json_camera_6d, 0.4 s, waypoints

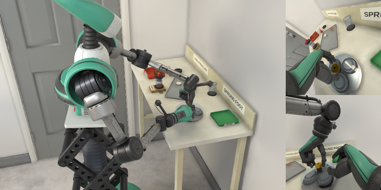R 244 77 1680, 38 -3 93, 84 -40 -36, 21, tips 16 22 124, 15 72 126, 7 44 74, -10 40 66, -21 39 59. L 259 50 1763, 3 86 50, 5 50 -86, 43, tips 15 -18 124, 24 -76 125, 7 -75 125, -10 -40 66, -22 -39 59. Base. Camera 1020, -3 -86 -51
{"right": {"position": [0.244, 0.077, 1.680], "rotation": [-0.385, -0.914, 0.126, 0.842, -0.404, -0.357], "gripper": 0.021, "thumb": [0.016, 0.022, 0.124], "index": [0.015, 0.072, 0.126], "middle": [0.007, 0.044, 0.074], "ring": [-0.010, 0.040, 0.066], "little": [-0.021, 0.039, 0.059]}, "left": {"position": [0.259, 0.050, 1.763], "rotation": [0.998, -0.053, 0.029, 0.052, 0.500, -0.865], "gripper": 0.043, "thumb": [0.015, -0.018, 0.124], "index": [0.024, -0.076, 0.125], "middle": [0.007, -0.075, 0.125], "ring": [-0.010, -0.040, 0.066], "little": [-0.022, -0.039, 0.059]}, "base": [0.000, 0.000, 0.000]}

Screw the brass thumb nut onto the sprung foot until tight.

{"right": {"position": [0.243, 0.077, 1.680], "rotation": [-0.385, -0.914, 0.126, 0.842, -0.404, -0.357], "gripper": 0.021, "thumb": [0.016, 0.022, 0.124], "index": [0.015, 0.072, 0.126], "middle": [0.007, 0.044, 0.074], "ring": [-0.010, 0.040, 0.065], "little": [-0.021, 0.039, 0.059]}, "left": {"position": [0.259, 0.051, 1.763], "rotation": [0.998, -0.052, 0.026, 0.048, 0.500, -0.865], "gripper": 0.032, "thumb": [0.015, -0.022, 0.124], "index": [0.024, -0.072, 0.125], "middle": [0.007, -0.071, 0.125], "ring": [-0.010, -0.040, 0.065], "little": [-0.021, -0.039, 0.059]}, "base": [0.000, 0.000, 0.000]}
